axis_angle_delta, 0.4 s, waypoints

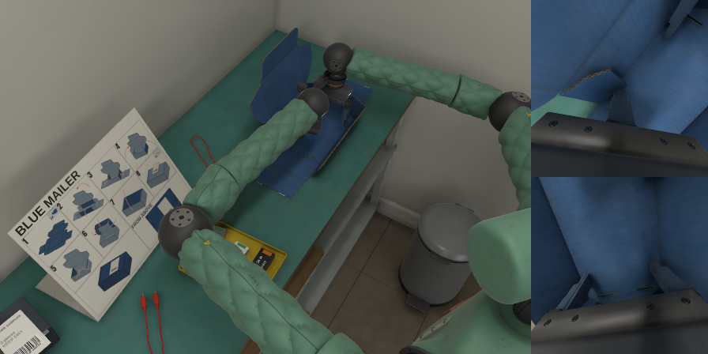R 846 -352 16, -3 9 -100, 94 34 0, 100. L 844 -206 29, 43 -9 -90, -65 -72 -24, 0. Base. Camera 36 543 1127, 50 -40 -77, -62 -79 1

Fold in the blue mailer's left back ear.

right position: 0.1 -0.1 -1.5; rotation: 0.86 -0.49 -0.10 0.1; gripper: 10.0
left position: 0.1 0.1 -0.1; rotation: -0.77 -0.61 -0.18 0.1
base: 0.0 0.0 0.0
